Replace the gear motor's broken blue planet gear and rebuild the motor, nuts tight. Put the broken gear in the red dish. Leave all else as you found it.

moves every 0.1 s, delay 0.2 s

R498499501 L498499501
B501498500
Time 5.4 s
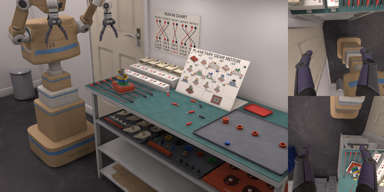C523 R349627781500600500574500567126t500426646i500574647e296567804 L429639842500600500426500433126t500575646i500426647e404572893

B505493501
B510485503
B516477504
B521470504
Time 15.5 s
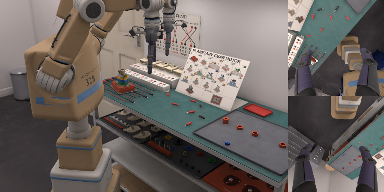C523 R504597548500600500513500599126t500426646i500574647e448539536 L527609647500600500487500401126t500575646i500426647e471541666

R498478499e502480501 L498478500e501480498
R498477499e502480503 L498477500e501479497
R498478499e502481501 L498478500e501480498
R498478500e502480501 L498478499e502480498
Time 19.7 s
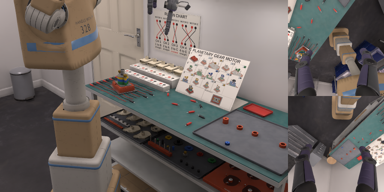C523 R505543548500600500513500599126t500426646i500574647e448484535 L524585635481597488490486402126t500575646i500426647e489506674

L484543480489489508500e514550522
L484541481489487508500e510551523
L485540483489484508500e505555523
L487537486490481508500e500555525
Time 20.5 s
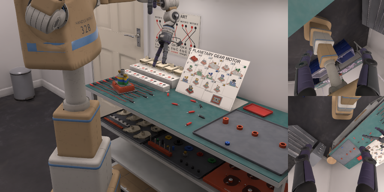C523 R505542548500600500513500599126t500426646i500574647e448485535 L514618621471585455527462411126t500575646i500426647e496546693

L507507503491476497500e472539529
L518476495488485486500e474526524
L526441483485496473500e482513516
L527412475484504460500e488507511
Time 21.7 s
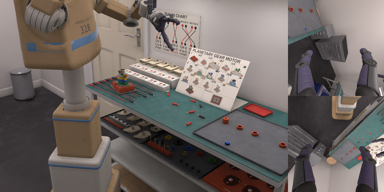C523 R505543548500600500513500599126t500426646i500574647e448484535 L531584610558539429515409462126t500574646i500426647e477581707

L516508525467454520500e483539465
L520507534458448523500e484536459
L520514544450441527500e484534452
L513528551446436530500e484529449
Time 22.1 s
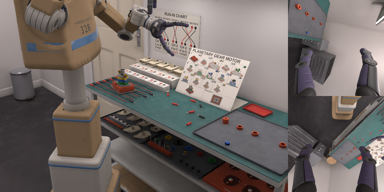C523 R505543548500600500513500599126t500426646i500574647e448484535 L538590619582536457545411511126t500575646i500426647e470597697

L500548556446431534500
L482569556454433538500
L467576550466445537500
L459574544476457534500e477510486
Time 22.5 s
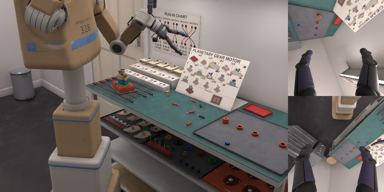C523 R505543548500600500513500599126t500426646i500574647e448484535 L544604642580559500519473594126t500575646i500426647e460611677

L457566538484468529500e479507498
L458557534488477525500e481506502
L461547529491483520500e483505503
L464539526493487516500e485503505
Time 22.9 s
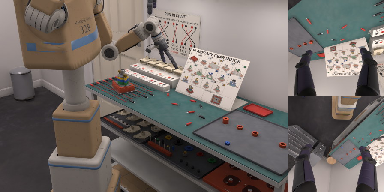C523 R505543548500600500513500599126t500426646i500574647e448484535 L528635662537592510459506591126t500575646i500426647e449616669

L467532523495489513500e487502506
L470526521496491511500e489502505
L475520517497493508500e491501505
L480515513498494506500e493500504
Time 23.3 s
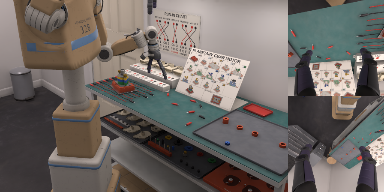C523 R505543548500600500513500599126t500426646i500574647e448484535 L512653674511599504440504580126t500575646i500426647e441618670

L485509509499496505500e496500504
L490505505499498503500e498500503
L495501502
hold
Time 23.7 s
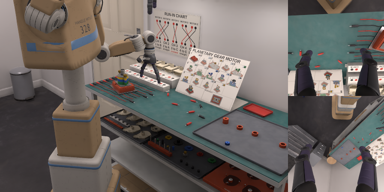C523 R505543548500600500513500599126t500426646i500574647e448484535 L503661680501600500433500574126t500575646i500426647e437618671

hold
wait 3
L498497498
hold
hold
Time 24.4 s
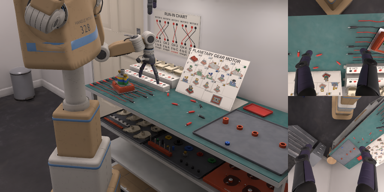C523 R505543548500600500513500599126t500426646i500574647e448484535 L502661681500600500433500574126t500575646i500426647e437618672

L498498500t500499500i500501500
L494498505500499500500t500488500i500512500
L489498512
L482498521500498500500t500490499i500511499
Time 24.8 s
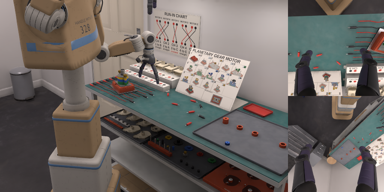C523 R505543548500600500513500599126t500426646i500574647e448484535 L502661681500600500433500574126t500574646i500426647e437618672

L475497530501496500500t500493500i500511500
L467497539501494500500t500494500i500512500
L462497547501492500500t500495500i500512500
L460497549500491500500t500494500i500511500
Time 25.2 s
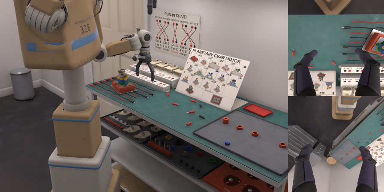C523 R505543548500600500513500599126t500426646i500574647e448484535 L496661689500600500430500572102t500560646i500442647e432619672

L459496551500491500500t500493500i500512500
L459496551501491501500t500492500i500512500
L460497550502492501500t500492500i500512500
L464497545501493501500t500492500i500512500
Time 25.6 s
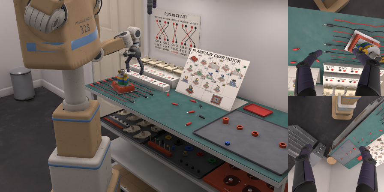C523 R505543548500600500513500599126t500426646i500574647e448484535 L482660707501600499423501564082t500553646i500454647e426619673

L469497538501495501500t500492500i500511500
L478497528501496501500t500491500i500505500
L486497517t500488500i500504500
L492498507t500488500
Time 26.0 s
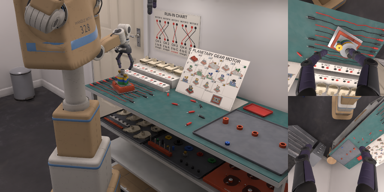C523 R505543548500600500513500599126t500426646i500574647e448484535 L465659729500600499416501555055t500542646i500471647e426618677

L496498503501500500500t500496499i500509498
Lt500485495i500525491
Lt500494499i500507498
Lt500500501i500491502
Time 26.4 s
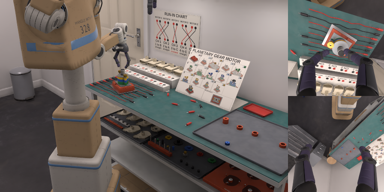C523 R505543548500600500513500599126t500426646i500574647e448484535 L461659734500600500415500553037t500529646i500476646e427618679

hold
hold
hold
L503503496
